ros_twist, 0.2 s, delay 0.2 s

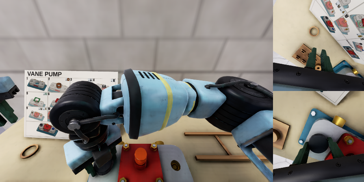R 371 94 89, 1 -1 -100, 64 -77 1, 51. L 441 386 186, 1 0 -100, 50 -87 0, 14. Base. Camera 236 0 408, 86 0 -51, 0 -100 0

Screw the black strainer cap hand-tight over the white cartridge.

right_twist: {linear: {x: 0.000, y: 0.002, z: 0.000}, angular: {x: 0.01, y: 0.01, z: -2.02}}
right_gripper: {position: 0.041}
left_twist: {linear: {x: 0.000, y: 0.000, z: 0.000}, angular: {x: 0.00, y: 0.00, z: 0.00}}
left_gripper: {position: 0.014}
cmd_vel: {linear: {x: 0.000, y: 0.000}, angular: {z: 0.00}}
